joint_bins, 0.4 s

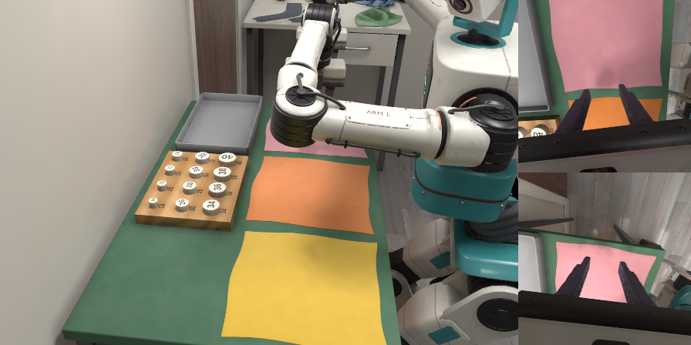R joints 115 54 -102 110 -71 90 -45, 415 -226 920, -1 8 -100, -98 -18 0, 58. L joints 94 16 -76 103 -84 100 12, 388 -3 923, 3 -8 -100, -97 -24 -1, 58. Torso joints 254. Base. Camera 200 1015 1468, 25 -80 -55, -95 -30 0

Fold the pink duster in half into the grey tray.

120 129 119 133 118 115 129 116 119 121 120 128 121 121 122 115 129 128 128 128
